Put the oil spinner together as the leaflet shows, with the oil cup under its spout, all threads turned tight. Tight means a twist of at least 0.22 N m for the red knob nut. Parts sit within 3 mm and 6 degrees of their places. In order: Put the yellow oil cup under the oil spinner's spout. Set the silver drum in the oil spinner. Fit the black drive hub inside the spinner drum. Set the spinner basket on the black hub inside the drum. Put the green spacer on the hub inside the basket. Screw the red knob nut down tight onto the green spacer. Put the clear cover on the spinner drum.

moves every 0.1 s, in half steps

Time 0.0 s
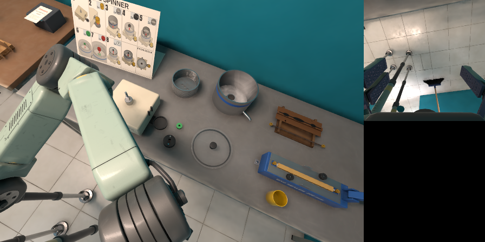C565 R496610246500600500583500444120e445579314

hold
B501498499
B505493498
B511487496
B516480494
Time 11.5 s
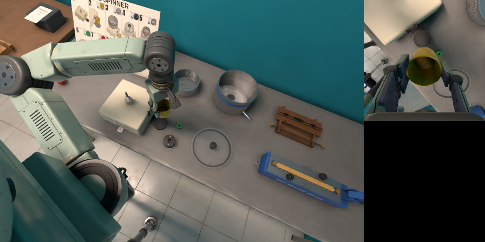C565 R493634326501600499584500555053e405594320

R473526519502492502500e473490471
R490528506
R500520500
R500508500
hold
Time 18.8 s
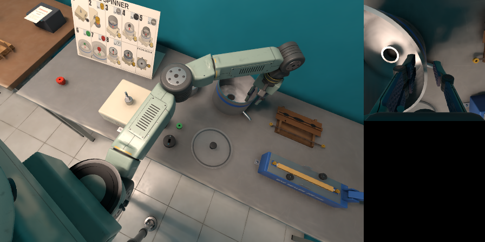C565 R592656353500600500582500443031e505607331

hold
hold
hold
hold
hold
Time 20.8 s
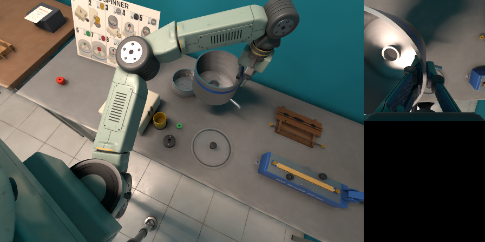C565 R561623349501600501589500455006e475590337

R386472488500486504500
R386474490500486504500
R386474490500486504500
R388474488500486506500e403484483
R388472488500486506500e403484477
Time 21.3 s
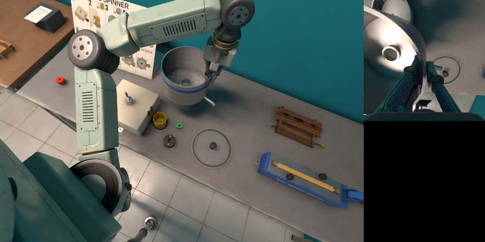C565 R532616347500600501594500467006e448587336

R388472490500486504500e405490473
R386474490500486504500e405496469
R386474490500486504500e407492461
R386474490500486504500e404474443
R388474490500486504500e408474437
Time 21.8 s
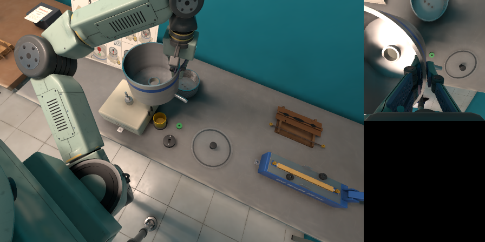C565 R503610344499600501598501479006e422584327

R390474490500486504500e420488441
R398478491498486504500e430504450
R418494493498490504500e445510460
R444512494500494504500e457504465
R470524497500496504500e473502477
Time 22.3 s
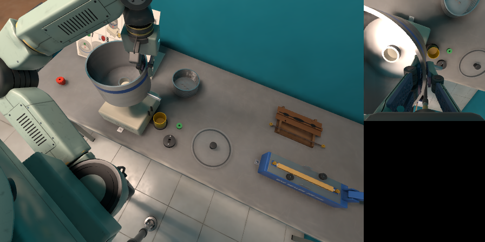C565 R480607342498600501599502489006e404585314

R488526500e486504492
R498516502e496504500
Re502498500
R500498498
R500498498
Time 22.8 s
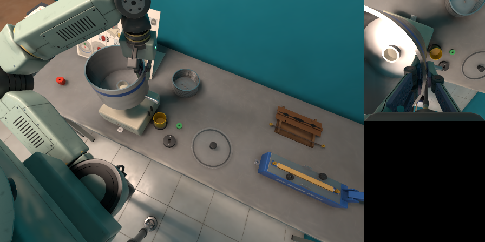C565 R479611342498600500599502490006e402586313

R500500500
R500508500500500504500
R500522500
R500542498e488510496
R500560500e483498481
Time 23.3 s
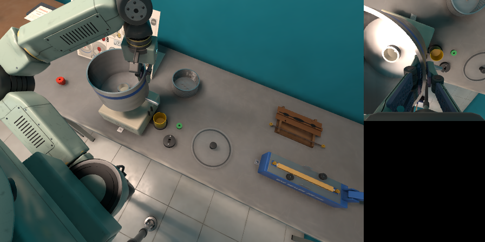C565 R479616342497600500599503490006e401587313

R500566500e485498483
R500556500e488508494
R500542498e492514502
R500532500e492512502
R500526500e496508502
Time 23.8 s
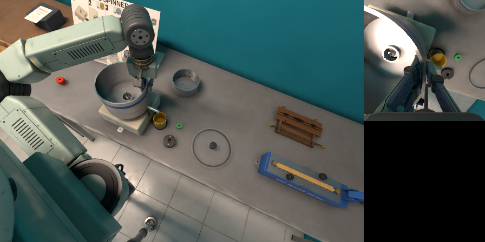C565 R479630342497600500599503490006e398590311

R500524500e498508504
R500524498e498508504
R500520500e496506502
R500510500e498500500
Re500498500
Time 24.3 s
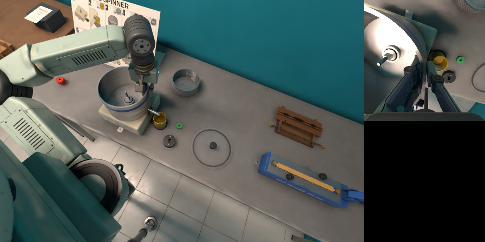C565 R479636342497600500599503490006e397593312

hold
hold
R500502500500500500513
hold
hold
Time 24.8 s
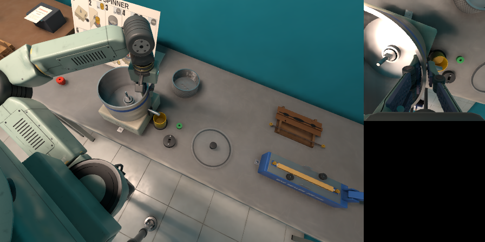C565 R479636342498600500600502490010e397593311

hold
hold
hold
R500494500
R500486500
R500468500
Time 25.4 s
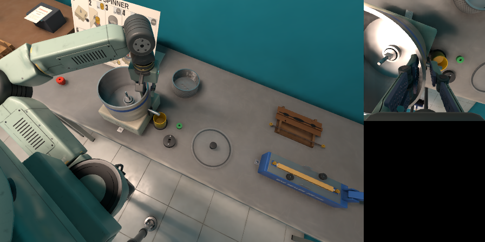C565 R479635342497600500599503490020e397592312

R500448500500500498500
R500432500500500496500
R500428500
R500438500498500498500e508472492
R500458500498500498500e506480494
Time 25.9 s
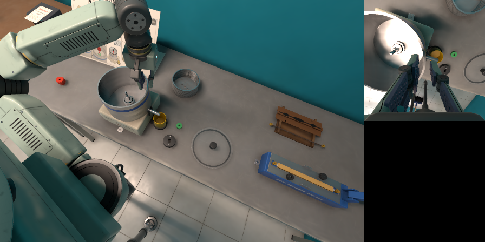C565 R479621342499600500600501490020e399586310

R500478500e502488496
R500492500
hold
hold
hold
Re502516510
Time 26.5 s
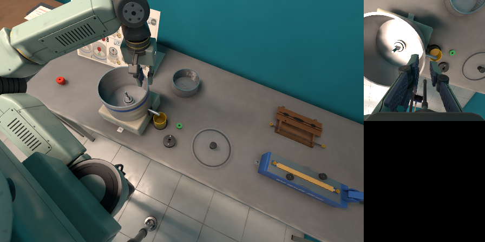C565 R479616342500600500600500490020e400585310

Re503528520
hold
hold
hold
B498500500
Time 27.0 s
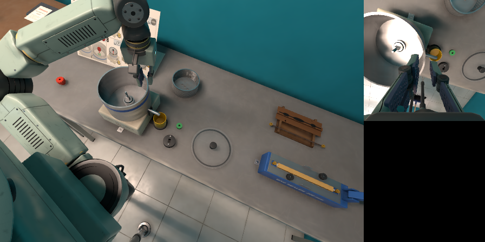C565 R479616342500600500600500490020e400588312

B488502500
B474506500
B465508499
B467507499
B480504500
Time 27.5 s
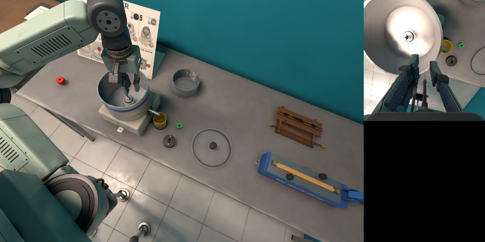C565 R469616334500600500600500490020e391588305

hold
hold
hold
hold
hold
hold
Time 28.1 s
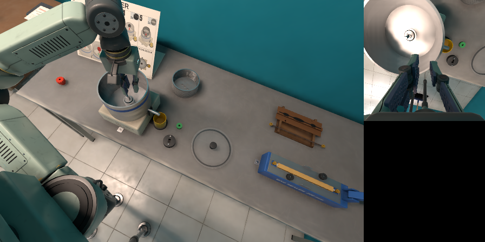C565 R468616333500600500600500490020e389588304

R508504492500498500500
R521508483500494500500
R539514469500486500500
R556520456500480500540
R572526444500476500540e537486527
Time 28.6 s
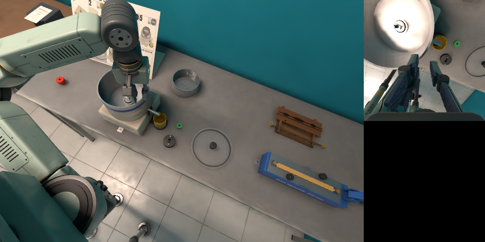C565 R477620326500600500600500501023e392585305

R580532437500474500540e547492538
R580540435500474500540
R574548440500476500540e553494536
R566564448500478498500e551516544
R553580458500482498500e543528543
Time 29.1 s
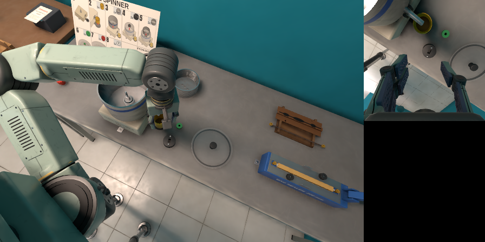C565 R495631312499600500598501521060e406584315

R535592471500488498500e532554545
R521596483500494498500e521562539
R510590492
R504574498
R500554500
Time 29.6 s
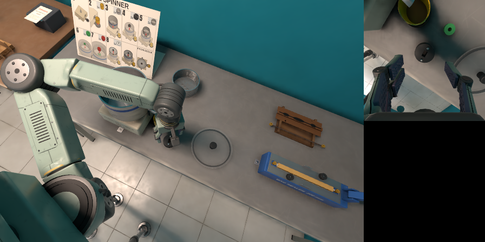C565 R500655307500600500596500527074e411595323

R500536500
R498516500
hold
hold
hold
R502510500
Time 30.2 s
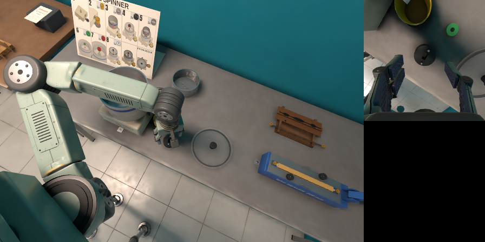C565 R500659307500600500596500527074e411597324

R502520500
R502538500498500500500
R500550500
R500556500
R500552500
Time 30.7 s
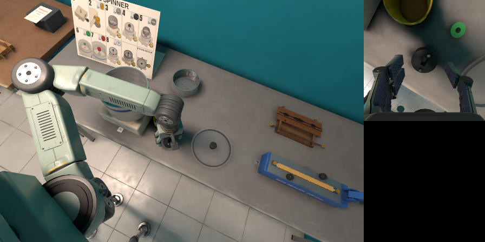C565 R500669307500600499596500527074e412602325

R500544500
R500528500
R500512500
hold
hold
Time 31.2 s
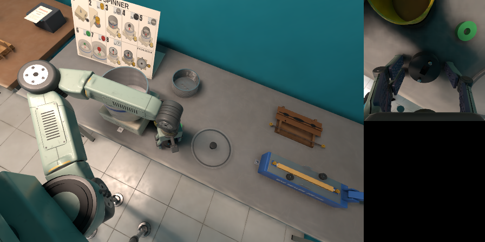C565 R500675307500600500596500527074e412605326

R500500500
R500500500500500500470
hold
hold
hold
hold
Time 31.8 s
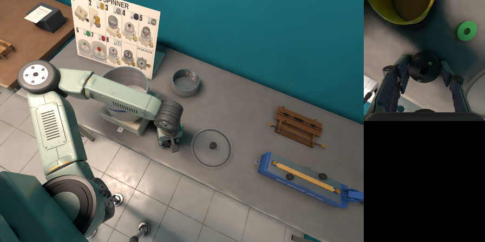C565 R500675307500600500596500527053e412605326

hold
hold
hold
hold
hold
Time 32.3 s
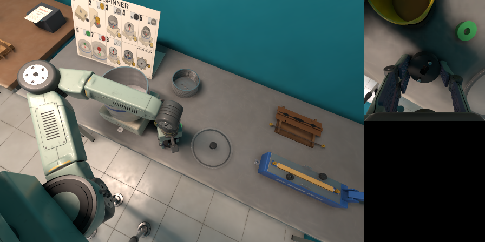C565 R500675307500600500596500527052e412605326

R500486500
R500468500
R500440500
R500416500
R500396500
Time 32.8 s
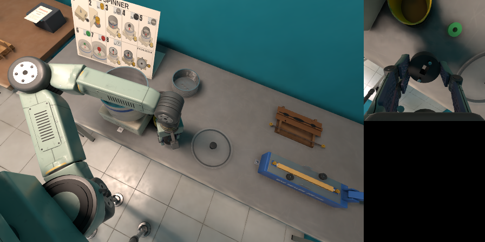C565 R500661307500600500596500527052e411600324

R498390502500498502500
R494384506500494502500
R486384512500488500500
R473392523500476500500
R459398535500464500500
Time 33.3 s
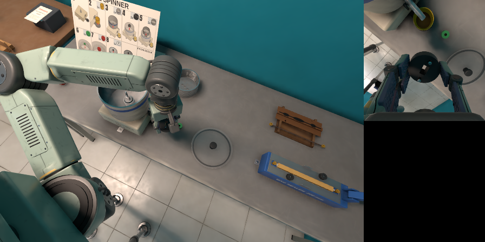C565 R496632311500600500592500539052e408588318

R446416544498452502500
R436432554498442502500e453478456
R432450560500438502500e453494462
R428464562502436500500e455504466
R428476560502436502500e457506467
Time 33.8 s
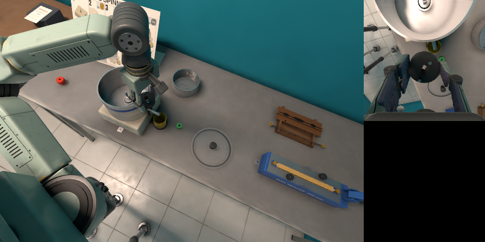C565 R481618324500600500565500576052e396584308

R428480560500436502500e463506471
R430484560500436502500
R430490560500438500500
R434510556502442500500
R440532550502448502500
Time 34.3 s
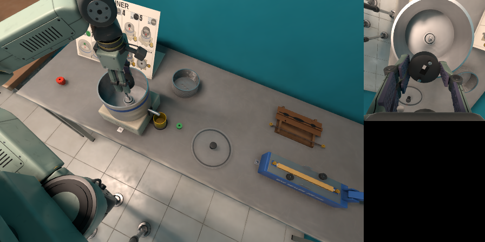C565 R463615339501600499514501599052e387585300

R459554537502462502500
R475564521500478500500
R490554508500492500500
R496538502
R500520500
